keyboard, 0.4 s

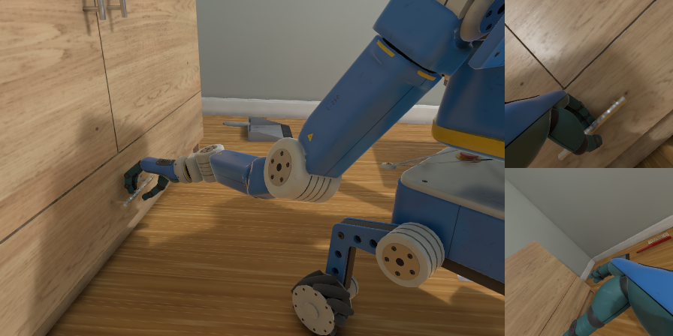R 376 187 1166, -99 6 -14, -13 11 99, 96, tips 15 -12 123, 21 106 124, 4 106 125. L -284 447 875, -58 81 10, 80 59 -14, 20, tips 15 -29 124, 21 -65 125, 4 -64 125. Base. Camera 519, 0 40 92, 100 1 0

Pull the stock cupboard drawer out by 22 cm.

L> a1 f2 x12 thumb 0 -5 0 index 0 5 0 middle 0 4 0
